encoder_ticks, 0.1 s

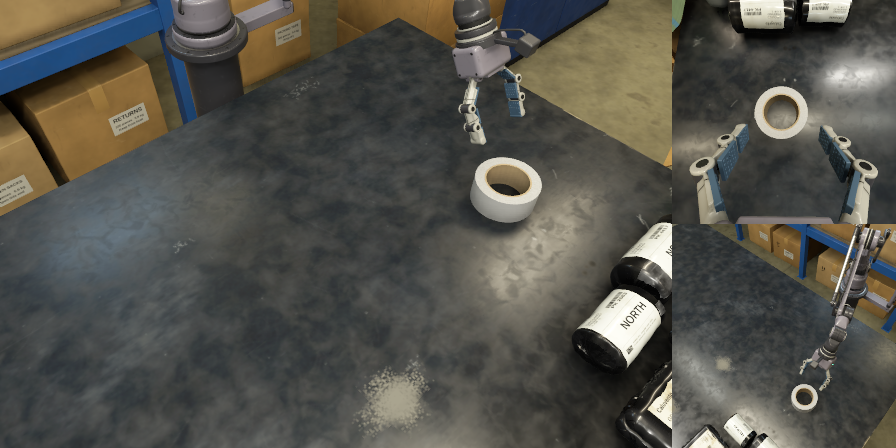R joints -21 35 125 -11 62 24, 598 189 148, 50 1 -87, 0 -100 -1, 90. Camera 954 -484 748, -48 42 -77, 66 75 0
1807,2442,3467,1922,2752,2321,90

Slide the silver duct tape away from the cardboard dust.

1807,2407,3461,1922,2752,2321,106
